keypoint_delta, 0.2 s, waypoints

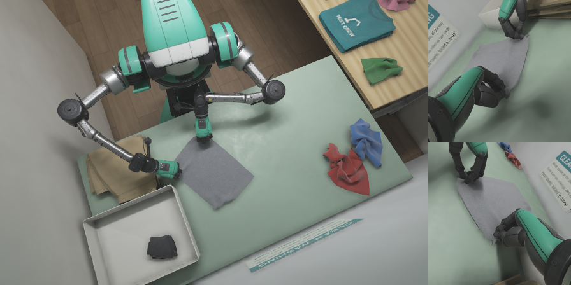R -212 1189 225, 7 100 1, 99 -7 -8, 0, tips 14 60 115, 21 46 122, 4 52 124, -13 49 122, -27 51 109. L -90 1189 385, -1 100 -7, -10 6 99, 0, tips 19 -45 121, 25 -59 126, 4 -58 125, -13 -52 121, -28 -54 110. Base. Camera 1206, -2 96 29, 100 2 0

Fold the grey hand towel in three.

R505482498497501501497502500t505509495i498490495m501494497r500499500l500500500 L507483494499500507499500498t500476487i496519492m501511495r500500500l500500500 B500500500
